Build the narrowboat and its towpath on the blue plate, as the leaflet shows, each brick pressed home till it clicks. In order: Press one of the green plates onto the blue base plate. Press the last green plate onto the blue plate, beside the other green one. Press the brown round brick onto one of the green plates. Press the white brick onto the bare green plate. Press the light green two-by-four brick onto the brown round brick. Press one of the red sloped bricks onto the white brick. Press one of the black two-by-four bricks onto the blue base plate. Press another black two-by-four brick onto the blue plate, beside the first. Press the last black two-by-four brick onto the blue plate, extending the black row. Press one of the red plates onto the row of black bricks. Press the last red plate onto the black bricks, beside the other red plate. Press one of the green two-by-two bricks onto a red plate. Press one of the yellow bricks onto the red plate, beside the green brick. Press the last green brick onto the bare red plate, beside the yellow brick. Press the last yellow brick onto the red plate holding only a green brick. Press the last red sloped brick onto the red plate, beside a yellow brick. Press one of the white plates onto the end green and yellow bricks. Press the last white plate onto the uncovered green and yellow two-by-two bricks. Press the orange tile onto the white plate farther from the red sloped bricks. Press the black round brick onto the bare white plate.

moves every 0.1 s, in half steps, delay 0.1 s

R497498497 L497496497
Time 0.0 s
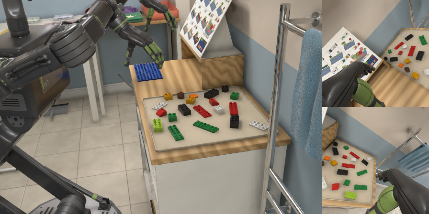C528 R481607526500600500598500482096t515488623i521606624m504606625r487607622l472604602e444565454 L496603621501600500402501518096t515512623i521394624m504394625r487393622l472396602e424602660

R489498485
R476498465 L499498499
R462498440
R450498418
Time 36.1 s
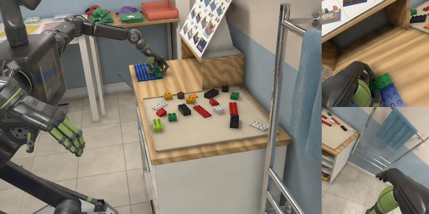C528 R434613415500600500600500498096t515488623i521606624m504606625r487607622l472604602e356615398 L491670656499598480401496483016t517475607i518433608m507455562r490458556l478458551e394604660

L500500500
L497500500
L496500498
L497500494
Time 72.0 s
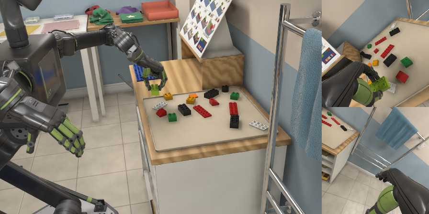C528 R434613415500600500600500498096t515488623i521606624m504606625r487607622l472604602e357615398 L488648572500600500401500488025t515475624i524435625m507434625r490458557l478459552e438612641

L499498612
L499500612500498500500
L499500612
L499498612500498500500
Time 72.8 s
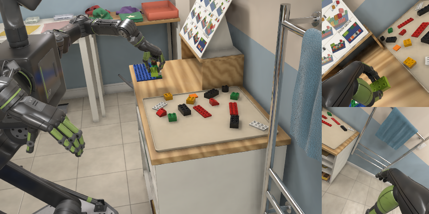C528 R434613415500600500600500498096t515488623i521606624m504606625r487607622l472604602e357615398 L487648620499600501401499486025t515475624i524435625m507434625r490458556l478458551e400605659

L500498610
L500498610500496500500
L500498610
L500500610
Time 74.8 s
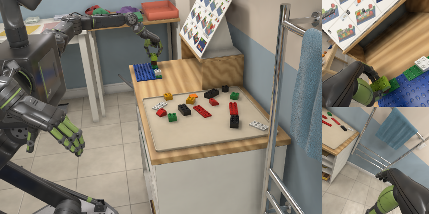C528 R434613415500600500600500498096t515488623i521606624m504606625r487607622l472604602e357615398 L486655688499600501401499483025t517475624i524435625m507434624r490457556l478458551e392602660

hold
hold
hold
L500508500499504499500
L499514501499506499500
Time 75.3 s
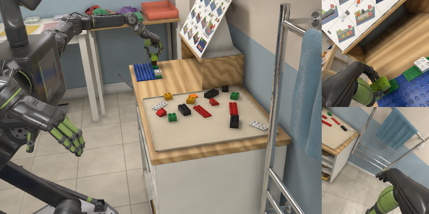C528 R434613415500600500600500498096t515488623i521606624m504606625r487607622l472604602e357615398 L486655688499600501401499483025t517475624i524435625m507435624r490457556l478458551e392602660

L498514504499504499500
L503510503
L504508502
L504504502t504458480m498518492
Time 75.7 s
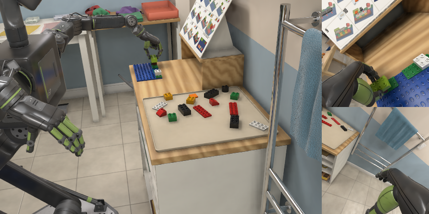C528 R434613415500600500600500498096t515488623i521606624m504606625r487607622l472604602e357615398 L486658689500600500401500486025t517475624i524435625m507435624r490457556l478458551e392602660

L500504500
L497506500
L497506497
L499506496t503459481
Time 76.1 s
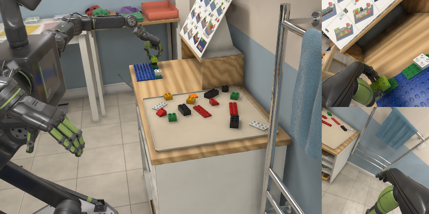C528 R434613415500600500600500498096t515488623i521606624m504606625r487607622l472604602e357615398 L486658689501600500401501486025t517474624i524434625m506434625r490457556l478458551e392602660

L502506496
L504506499
L504510499
L501516501
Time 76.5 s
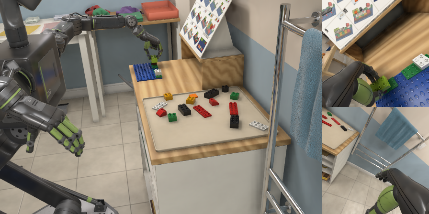C528 R433613415500600500600500498096t515488623i521606624m504606625r487607622l472604602e357615398 L486658688501600500401501486025t516474624i524434625m506434625r490457556l478458551e392602660

L500522500
L500526500
L500524500
L500522500
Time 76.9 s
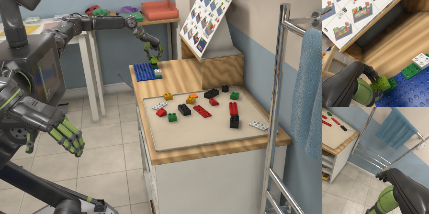C528 R433613415500600500600500498096t515488623i521606624m504606625r487607622l472604602e357615398 L486659688501600500401502486025t516474624i524435625m506434625r490457556l478458551e392603660

L500512500
L500504500
L500502500i497522492m499520491
hold
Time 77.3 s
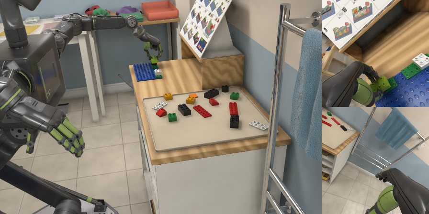C528 R434613415500600500600500498096t515488623i521606624m504606625r487607622l472604602e357615398 L486659688501600500401501486025t516474624i524435625m506434625r490457556l478458551e392603660

hold
hold
L501502501t503468488i497517494m501515494
L501500501t501489497i499506498m501505498
Lt500501500i500499500m500499500
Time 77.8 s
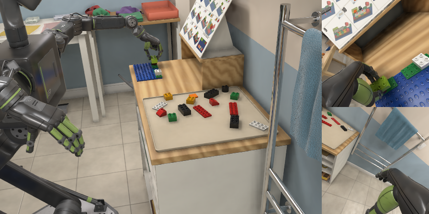C528 R433613415500600500600500498096t515488623i521606624m504606625r487607622l472604602e357615398 L486659688500600500401500486025t516475624i523434625m505434625r490457556l478458551e392603660

L501496499t500503500i501497500m499497500
L501486499t500504500i500495500m499495500
L501474499t500510500i500489500m500488500r500502503l501502502
L501466499t499508500i500491500m501492500r500503504l500501503
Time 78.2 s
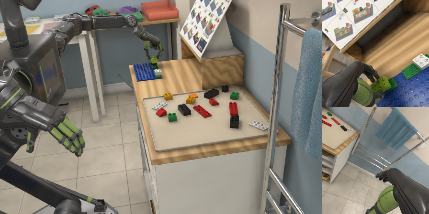C528 R434613415500600500600500498096t515488623i521606624m504606625r487607622l472604602e357615398 L486657689500600500401500486035t516479624i524429626m505429625r490457556l478458551e392602660

L501464499t499504500i500495500r500502506l501502505
L501476499t499500500m501500500l500501503
L501490499t500499500i500501500l501502503
L501498499t500499500r500500502l500501503
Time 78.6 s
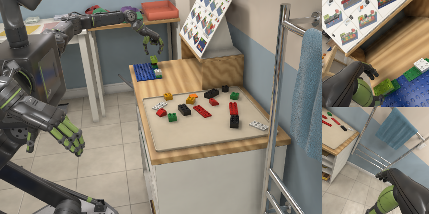C528 R434613415500600500600500498096t515488623i521606624m504606625r487607622l472604602e357615398 L486651689500600500401500486047t515485624i524422626m506423625r490460562l479460556e391602660

Lr500500502
Lr500500502
L500498500r500500502l500500501
L500498503 B501499500
L497500506 B503497500
L497500506 B504496500
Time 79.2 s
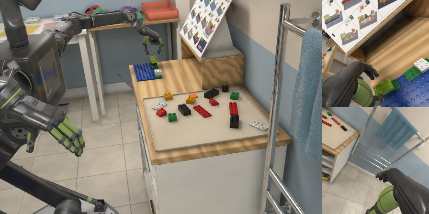C528 R434613415500600500600500498096t515488623i521606624m504606625r487607622l472604602e357615398 L485651689500600500401500486046t515484624i524423626m506423625r490460566l478461559e391602660

L494498505 B504495501
L491498508 B505494501
L490498512 B506493501
L491498514500502500500 B507493500
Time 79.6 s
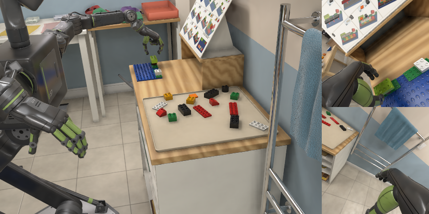C528 R436613413500600500600500499096t515488623i521606624m504606625r487607622l472604602e359615395 L485651689500600500401500486046t515484624i524423626m506423625r490460566l478461559e392601657

L489500515 B508492500
L486500518 B508491501
L486498518 B509490501
L484496518 B510489501
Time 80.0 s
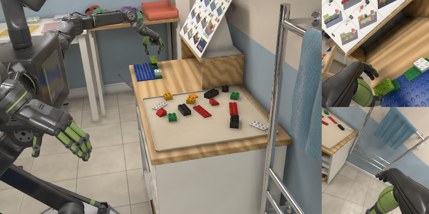C528 R439613410500600499600500499096t515488623i521606624m504606625r487607622l472604602e362615392 L485652689500600500401500486046t515484624i524423626m506423625r490460566l478461559e394601654

L484498518 B510489501
L483498520 B510489501
L480498523 B511488501
L480500523 B511487501
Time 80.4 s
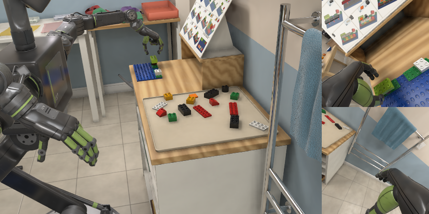C528 R443613405500600500600500499096t515488623i521606624m504606625r487607622l472604602e367615387 L485651689500600500401500486046t515484624i524423626m506423625r490460566l478461559e397600650

L482498522 B511487501
L482498522 B511488500
L482498525 B512488501
L483500523 B512488501
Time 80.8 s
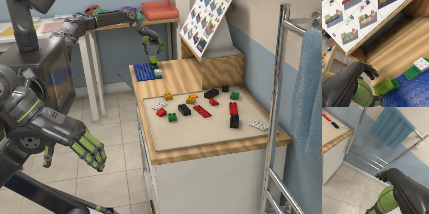C528 R449613399500600500600500499096t515488623i521606624m504606625r487607622l472604602e373615380 L485651689500600500401500486046t515484624i524423626m506423625r490460566l478461559e401600643

L485500522 B511487501
L483498520 B511488501
L481496520 B511488501
L482498522 B510489501
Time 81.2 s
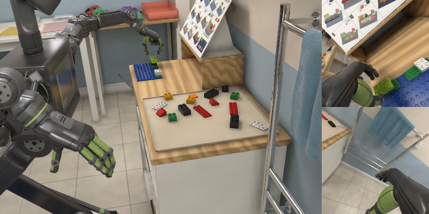C528 R454613394500600500600500500096t515488623i521606624m504606625r487607622l472604602e378615375 L485651689500600500401500486046t515484624i524423626m506423625r490460566l478461559e406600638

L485500519500502500500 B509489501
L486498518 B509490501
L486498518 B509491500
L488498516 B508491500
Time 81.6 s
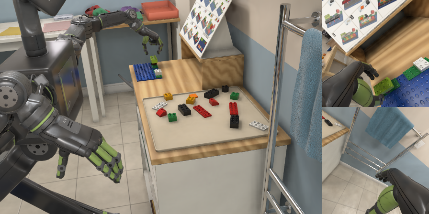C528 R458613390500600500600500500096t515488623i521606624m504606625r487607622l472604602e381615371 L485652689501600500401501486046t515484624i524423626m506423625r490460566l478461559e409601634

L489498515501500501500 B507492501
L490496512 B506493501
L491498508 B506494500
L494500508 B505495500
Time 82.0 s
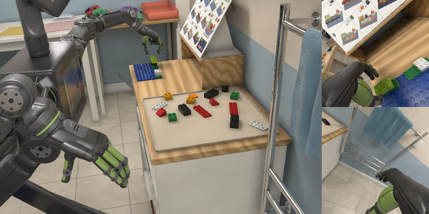C528 R461613387500600500600500500096t515488623i521606624m504606625r487607622l472604602e385615368 L485651689500600500401500486046t515484624i524423626m506423625r490460566l478461559e413601631

L495500507 B504496501
L497498506 B502497501
L497498503 B501498500
hold
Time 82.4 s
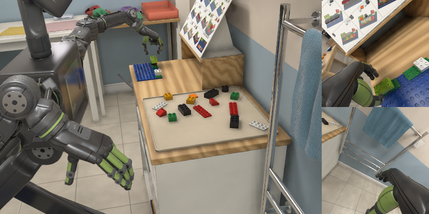C528 R463613385500600500600500500096t515488623i521606624m504606625r487607622l472604602e387615366 L485651689500600500401500486046t515484624i524423626m506423625r490460566l478461559e416602629

hold
hold
L504476496
L506454489
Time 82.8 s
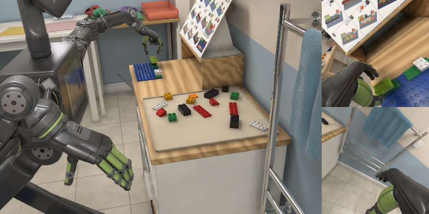C528 R463613385500600500600500500096t515488623i521606624m504606625r487607622l472604602e387615366 L485651689500600500401500486046t515484624i524423626m506423625r490460566l478461559e416601629

L515450462500492500500
L526460433500486500500
L533476411500480500500
L536490400500476500500
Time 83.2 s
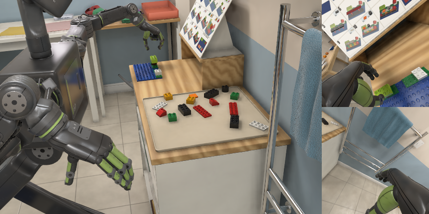C528 R463613385500600499600500500096t515488623i521606624m504606625r487607622l472604602e387615366 L488642679500600501402500479046t515484624i524423626m506423625r490460566l478461559e406596628

L538498396497472500500
L540500396497468500500
L540500396499464499500
L540500396500462500500e513502502
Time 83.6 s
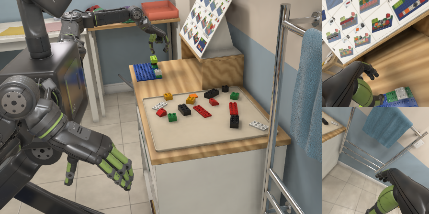C528 R463613385500600499600500500096t515488623i521606624m504606625r487607622l472604602e387615366 L496641658500600501409500458046t515484624i524423626m506423625r490460566l478461559e401591627

L539500397499460501500e534522507
L539500397499458501500
L540500399500456500500
L540500399500456500500
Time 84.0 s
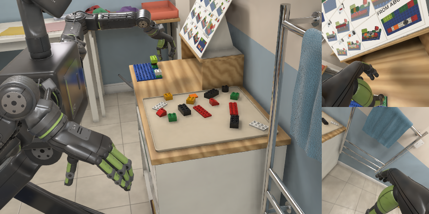C528 R463613385500600500600500500096t515488623i521606624m504606625r487607622l472604602e387615366 L503641638500600500423500436046t515484624i524423626m506423625r490460566l478461559e408595628

L540500399500456500500
L540500399499456501500
L537500410500460503500
L535500425500466503500
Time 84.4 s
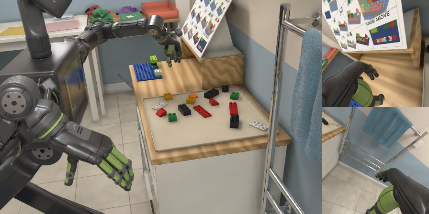C528 R463613385500600500600500500096t515488623i521606624m504606625r487607622l472604602e387615366 L511641617501600500448501415046t515484624i524423626m506423625r490460566l478461559e429608627

L532500434500470503500e587516467
L530502441499474501500e572472472
L531500448500476500500e564444475
Re504506499 L529498452501476501500e558442472
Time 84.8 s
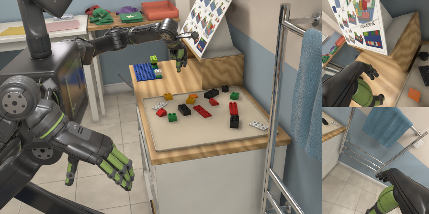C528 R463613385500600500600500500096t515488623i521606624m504606625r487607622l472604602e386615366 L518642602500600500469500405046t515484624i524423626m506423625r490460566l478461559e449611620

Re503500500 L531498451500476500500e560444465
L544500438500470500500e576446444
L559500425500464500500e587444423
Re497498500 L570496420500464500500e592452405
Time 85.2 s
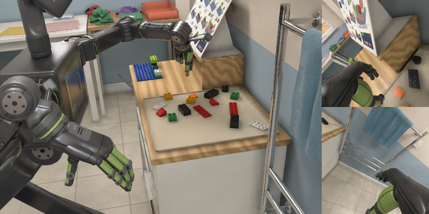C528 R463613384499600500600501500096t515488623i521606624m504606625r487607622l472604602e387615366 L525642590500600500488500401046t515484624i524423626m506423625r490460566l478461559e463599612

L573500426501466499500e584466396
L573514431500468500500e575478392
L568534441500472500500e562486390
L549560461500476497500e545504413
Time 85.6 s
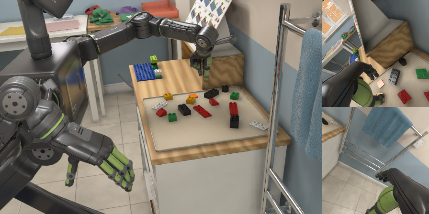C528 R464613384500600500600500500096t515488623i521606624m504606625r487607622l472604602e386615366 L541643574499600500514500401046t515484624i524423626m506423625r490460566l478461559e481591590

L526576481500480497500e528528445
L507572496499488499500e515536475
L501552501e505528493
L497526503e503514500
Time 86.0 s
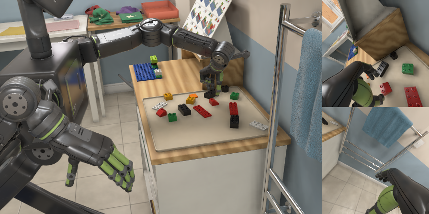C528 R464613384499600500600501500096t515488623i521606624m504606625r487607622l472604602e386615366 L548657567499600500528500404046t515484624i524423626m506423625r490460566l478461559e488595577

L499506501e500502500
L499498501
hold
hold
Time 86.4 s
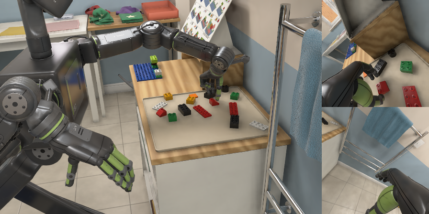C528 R464613384499600500600501500096t515488623i521606624m504606625r487607622l472604602e386615366 L548661568500600500528500404046t515484624i524423626m506423625r490460566l478461559e489597576

hold
L498498504
L497498506
hold
hold
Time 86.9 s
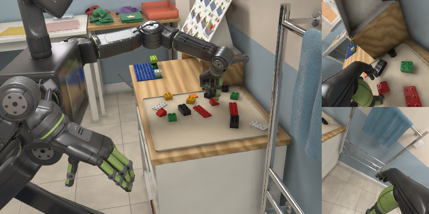C528 R464613384499600500600501500096t515488623i521606624m504606625r487607622l472604602e386615366 L548661568500600500528500404046t515484624i524423626m506423625r490460566l478461559e488597577

hold
L500520500t500495500i500506500m500505500
L500538497
L500536497i500506500m500505500
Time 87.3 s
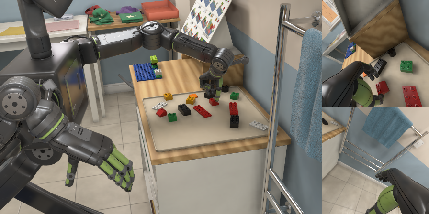C528 R464613384499600500600501500096t515488623i521606624m504606625r487607622l472604602e386615366 L548665568500600500528500404039t515481624i524428626m506427625r490460566l478461559e489599576

L500518500t500496500i500506500m500504500
L499506501i500506500m500504500
Lt500496500i500506500m500504500
Lt500496500m500504500
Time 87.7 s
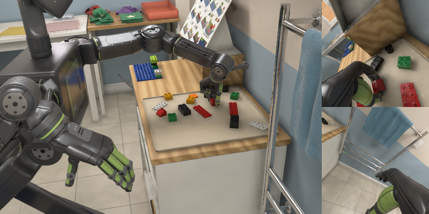C528 R464613384499600500600501500096t515488623i521606624m504606625r487607622l472604602e386615366 L548667567500600500528500404031t515478624i524433626m506431625r490460566l478461559e489600576

Lt500501500i499501499m500505500
Lt500493498i499506498m500503499
Lt502475493i498514496m500509496r500500498l501499498
Lt504460485i497520494m500515493r500500497
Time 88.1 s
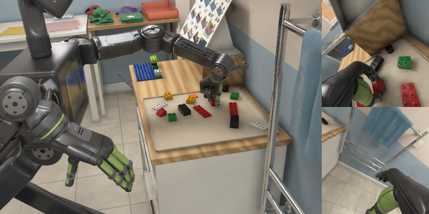C528 R464613384499600500600501500096t515488623i521606624m504606625r487607622l472604602e386615366 L548667567500600500528500404028t515477624i524435625m506434625r490460566l478461559e489600576

Lt505458482i497522492m499518492l501499497
L500496503t506458481i496523491m499519491r500500497
L500476503m499520491r500500497l500500498
L497452503500502500500i496524490r500500497l500500498
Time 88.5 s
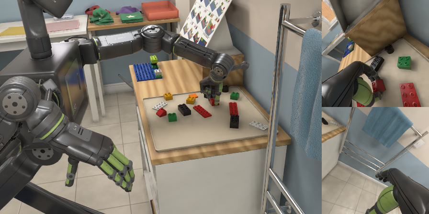C528 R464613384499600500600501500096t515488623i521606624m504606625r487607622l472604602e386615366 L548667567500600500528500404025t514475624i523436626m507434625r490460562l479460556e489600576

L487430512500510500500r500500497l500500498
L475422523500520500500e471442551
L451442544500528500500r500499497l500499498e454448580
L431470560499534501500
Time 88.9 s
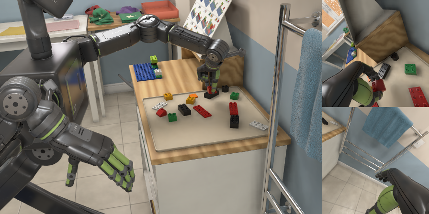C528 R464613384499600500600501500096t515488623i521606624m504606625r487607622l472604602e386615366 L544652570500600500518500402025t515475624i524436626m507434625r491460559l479460553e486592582

L423490573499540501500
L426498576499544501500r499499499l500499499
L428500579500548503500
L432500580500550503500
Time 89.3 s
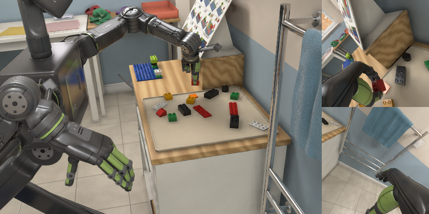C528 R463613384499600500600501500096t515488623i521606624m504606625r487607622l472604602e386615366 L529650586500600500487500401025t515475624i524436626m507434625r490458557l478458552e469588605

L437502582500552503500r500498499
L441502584499554501500
L445500588499554501500
L449500590499554501500
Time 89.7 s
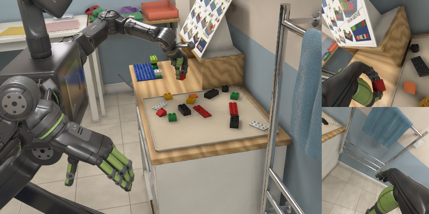C528 R463613384500600500600500500096t515488623i521606624m504606625r487607622l472604602e386615366 L514650607499600500446500416025t515475624i524436626m507434625r490457556l478458551e435596626

L453500591500554500500
L454502593500554500500
L459500594500550500500e395558498
L459500594500546500500e416556490
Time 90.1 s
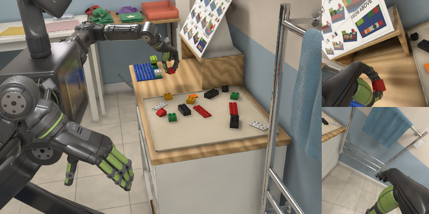C528 R463613385500600500600500500096t515488623i521606624m504606625r487607622l472604602e386615366 L505650624499600501421500439025t515475624i524436626m507434625r490457556l478458551e414606629

L459500594500544500500
L459504594500540500500
L462514589501534499500t507458481i496523491
L466524579501526499500
